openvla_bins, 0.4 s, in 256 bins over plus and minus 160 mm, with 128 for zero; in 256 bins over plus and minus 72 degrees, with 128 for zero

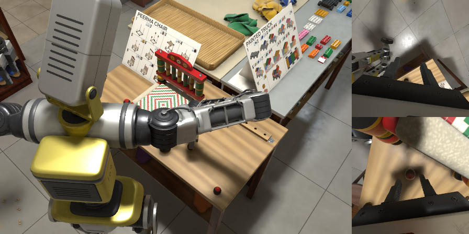R 66 103 1347, 0 62 79, 2 -79 62, 48. L -611 -157 1170, 0 62 79, 1 -79 62, 54. Base. Camera 1899, 0 -62 -78

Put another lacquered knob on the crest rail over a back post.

127 146 150 128 128 128 111 128 128 128 128 128 128 125 128 128 128
